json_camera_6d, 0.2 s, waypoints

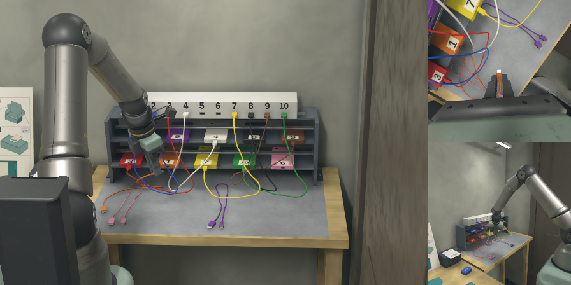R -158 73 1931, 22 82 53, 52 37 -77, 11. Camera 978, -3 -91 -40
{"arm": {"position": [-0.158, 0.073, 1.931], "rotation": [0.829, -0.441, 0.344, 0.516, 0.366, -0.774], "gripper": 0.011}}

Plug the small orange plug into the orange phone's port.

{"arm": {"position": [-0.153, 0.060, 1.954], "rotation": [0.542, -0.561, 0.625, 0.827, 0.224, -0.516], "gripper": 0.000}}
